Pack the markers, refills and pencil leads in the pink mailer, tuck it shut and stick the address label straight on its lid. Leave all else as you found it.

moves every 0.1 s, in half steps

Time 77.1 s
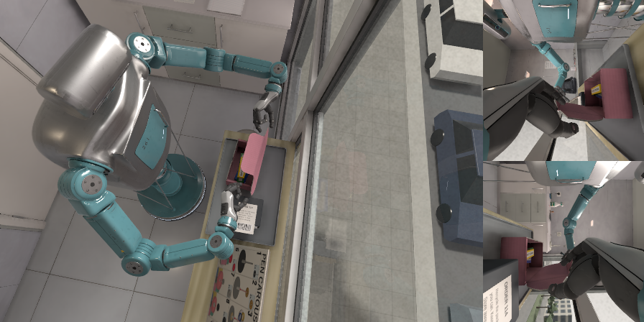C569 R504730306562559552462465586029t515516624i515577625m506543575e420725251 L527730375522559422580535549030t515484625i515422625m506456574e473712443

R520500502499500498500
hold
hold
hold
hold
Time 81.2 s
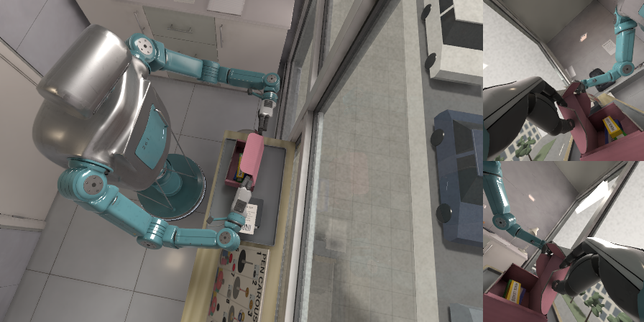C569 R507731316522562576534422553015t512525624i516566625m506543571e423737271 L521731368480562424498578563015t512474624i516432625m506457571e466725437

R496504511525510522500 L492504491488490532500
R497502508520508515500 L492502492491492526500
R500502504514506511500 L496502495494494516500
L499502498497498508500
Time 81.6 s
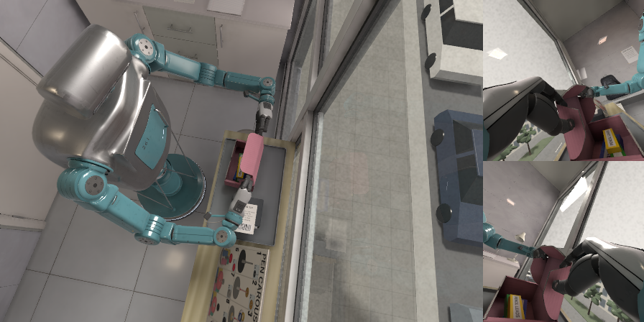C569 R506731318519552583546421540015t512525624i516567625m506543571e420740274 L519731366474552419480580557015t512474624i516432625m506457571e462729437

hold
hold
R499500503504504500500 L497500499498496501500e491504510
R498498501507510501500 L496498500495490504500
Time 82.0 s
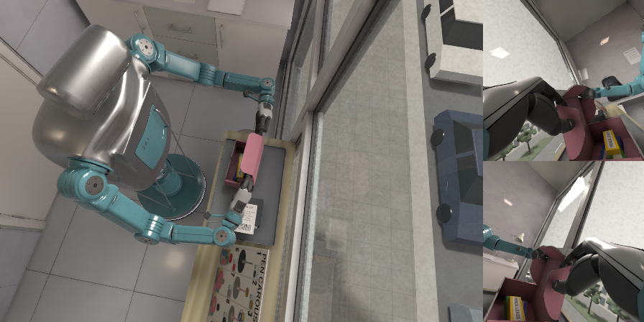C569 R506731318519552583547421539015t512525624i516567625m506543571e419741274 L519731366474551418479580557015t513474624i515432625m506457571e462729437

R494496502514518503500 L494496501490482507500
R494492502519526503500i500498500 L493494499487476510500
R496492502521530504500i500499500 L493492499486472513500
R498492501523530507500t503499500i500502500m500500502e450522520 L494492501484470513500m500500499
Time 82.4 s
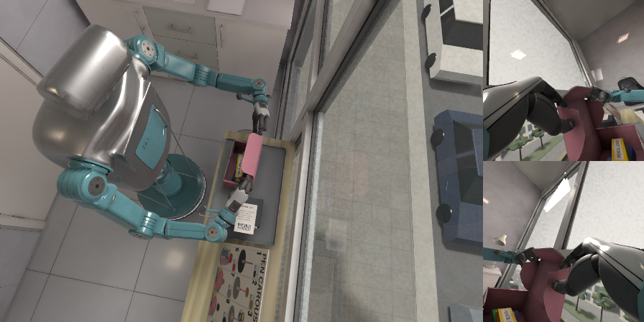C569 R506729319533542585554418520015t513525624i516567625m506543571e411746279 L518730366485543411465582546015t513474624i515432625m506457571e453735440

R500494500523528512500t502498500i500504500e453516512 L496494500486470517500t502499500m499500500
R502496499521528517500t502498500m500500502 L497496499489472520500t502502501i500498500m500500502
R504498498520526520500t502496500i500504500m500500502 L502496499491474524500t502504500i500496500
R504500498520526522500i499504500 L504498500491476526500t502503500m500500502
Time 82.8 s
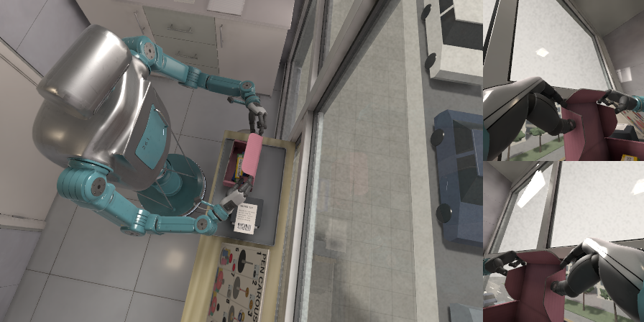C569 R507728318546534582565424495020t514521624i516570625m506543573e402749281 L518728366498535406445578530018t513477624i515430625m506457572e442741442

R506500498520524522500t502495500i499506500 L506500499492476527500t502505500i499495500m500500502
R506498499520522520500t502496500i499506500 L506500499494478527500
R506496499515516515500t502493500i500508500 L504498498493480525500t503507500i500493500e483494527
R509496500511506510500 L504498498494484522500t503505500i500495500
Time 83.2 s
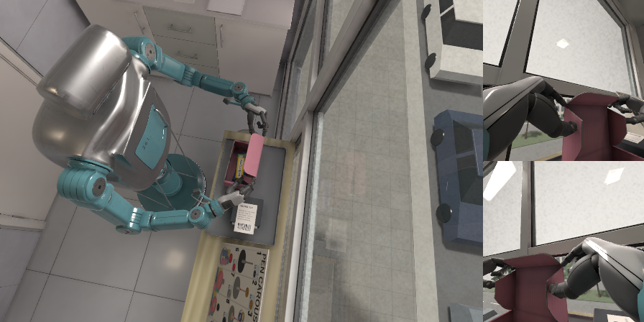C569 R508728318554530579572436475029t515516624i515577625m506543574e397750283 L520728366507531405428567516025t514482624i515426625m506457574e437741447

R509496500505494502500t502493500i500506501 L506496498496492515500t503507500i500493500
R510496502499484494500t502497500i500500501 L508494494496502506500i500497500
R506496504492478486500t502499500i500498500 L508494492498512496500t502504500
R502496506488474483500t500504500i500498499 L506496493500520489500t501500500
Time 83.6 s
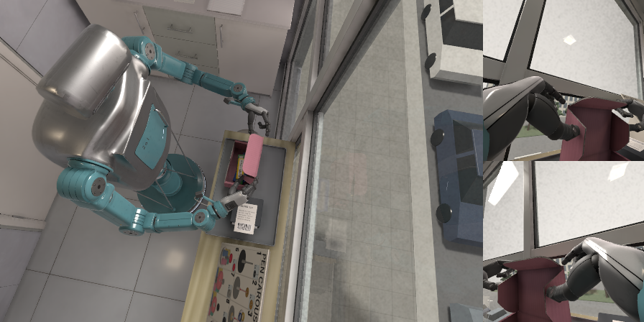C569 R509727318548528583573435480037t516510624i515581626m506543574e401748281 L521727365507529404423563513035t515489624i515420625m506457574e439740447

R499496507487472480500t499503500i500499499 L502496495501524482500t500494500i500503500m500500499
R499496507486472478500t499504500i500498500m500500499 L498498494502524480500m500500498
R499496507486474478500t500503500m500500498 L496498495503524477500i500502500m500500497
R497496508485476480500t500503500i500498500m500500497 L493496494502526475500t500496500i500501500
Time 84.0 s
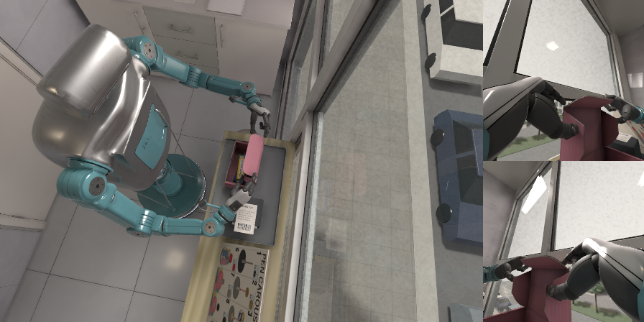C569 R509726320534531589563422504032t515514624i515578625m506543573e410746280 L521726364493530405438573528030t515485624i515423625m506457572e445739442

R498498505489482485500t500503500i500498500 L493496494502526475500i500501500
R499500503493488490500t500503500m500500498 L494498496501522478500i500502500m500500499
Rt500503500i500498500 L496498495502516484500t501497500
R498500501499498498500t500503500 L498498496502510490500i500502500
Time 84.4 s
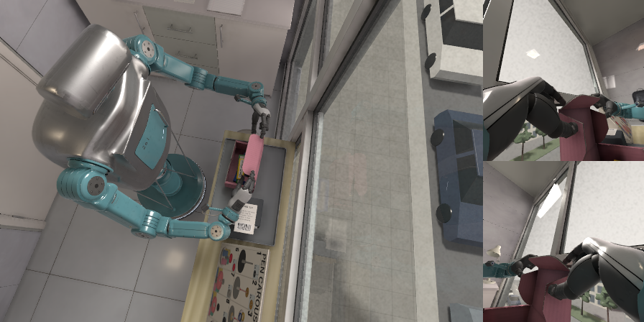C569 R508726321528534590555418514030t515515624i515577625m506543570e414744279 L519726363483533407455581538027t515483624i515424625m506457571e452737438

R500500500 L499500498500506496500
Rt500503500i500498500 Lt500499500i500499500m500500504
Li500499500
Rt500503500i500498500
